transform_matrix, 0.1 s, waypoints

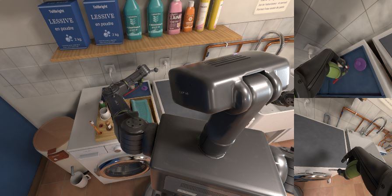R 426 -286 213, 0 18 -98, 100 1 1, 13, tips 15 27 125, 15 67 126, 6 44 74, -9 40 66, -21 39 60. L 631 411 78, -5 10 -99, -78 -63 -2, 0, tips 15 -36 125, 16 -56 126, 6 -45 65, -10 -42 57, -22 -42 52. Base. Camera -166 101 788, 67 21 -72, 26 -96 -5
right matrix: -0.011 1.000 0.004 0.426 0.984 0.010 0.176 -0.286 0.176 0.005 -0.984 0.213; gripper: 0.013; thumb: 0.015 0.027 0.125; index: 0.015 0.067 0.126; middle: 0.006 0.044 0.074; ring: -0.009 0.040 0.066; little: -0.021 0.039 0.060
left matrix: 0.628 -0.776 -0.054 0.631 -0.769 -0.630 0.103 0.411 -0.114 -0.024 -0.993 0.078; gripper: 0.000; thumb: 0.015 -0.036 0.125; index: 0.016 -0.056 0.126; middle: 0.006 -0.045 0.065; ring: -0.010 -0.042 0.057; little: -0.022 -0.042 0.052
base: 0.000 0.000 0.000

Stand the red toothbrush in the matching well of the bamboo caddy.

right matrix: -0.009 1.000 0.004 0.426 0.983 0.008 0.182 -0.286 0.182 0.006 -0.983 0.213; gripper: 0.012; index: 0.015 0.066 0.126; middle: 0.006 0.043 0.073; ring: -0.010 0.039 0.065; little: -0.021 0.039 0.059
left matrix: 0.625 -0.780 0.001 0.628 -0.780 -0.625 0.025 0.413 -0.019 -0.016 -1.000 0.087; thumb: 0.016 -0.046 0.122; index: 0.017 -0.048 0.123; ring: -0.011 -0.042 0.057; little: -0.021 -0.041 0.053
